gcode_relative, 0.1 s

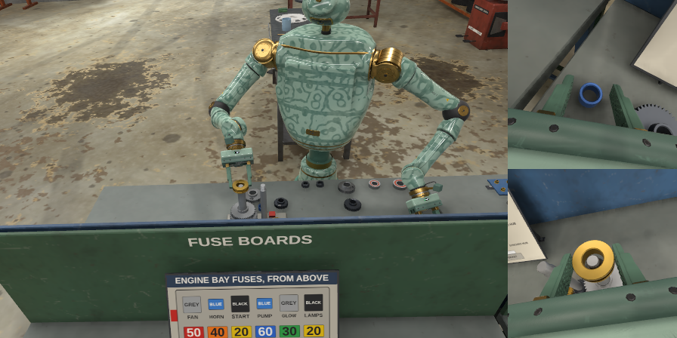R 568 -135 233, 72 41 -56, 48 -88 -3, 55. L 337 516 26, 62 52 -58, 65 -76 2, 52. Base. Camera 1419 330 1018, -72 -35 -60, -40 92 -5

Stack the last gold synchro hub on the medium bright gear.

T1 G91 G1 X-0.1 Y0.1 Z-14.7 A0.0 B0.0 C0.0 S44.6
T2 G91 G1 X0.0 Y0.3 Z-1.1
